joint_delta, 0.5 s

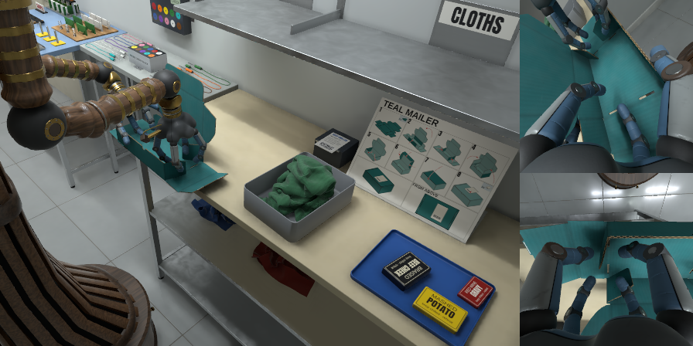R joints -30 -12 15 97 1 -79 -27, 465 -168 921, 11 0 -99, 73 68 8, 70, tips 0 -44 179, 45 -2 180, -4 45 180, -45 0 179. L joints -4 -1 12 66 61 -80 -23, 496 57 923, 8 -86 -51, -100 -9 0, 168, tips 0 108 179, 15 0 179, -1 -80 180, -46 0 178. Torso joints 744. Base. Camera -185 -1101 1733, 59 53 -61, 69 -72 4

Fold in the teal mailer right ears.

R521439566592610461413499t500500500i500500500m504499498r500500500 L501502501488507505494485t500494502i500500499m500506500r483502502
